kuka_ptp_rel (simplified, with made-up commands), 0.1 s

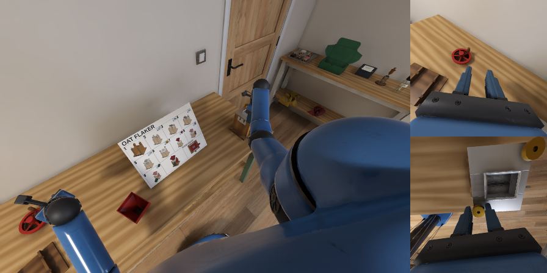R joints 39 47 57 0 -103 122, 552 -599 169, 0 0 -100, 32 -95 0, 31. L joints 9 -1 122 -28 -73 -151, 533 387 215, 61 55 -57, 67 -74 0, 33. Torso joints 772. Base. Camera 97 -37 832, 55 -30 -78, -48 -88 0

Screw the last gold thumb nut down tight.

R: PTP_REL {A1 0.01, A2 0.02, A3 -0.07, A4 0.02, A5 0.06, A6 -11.17}
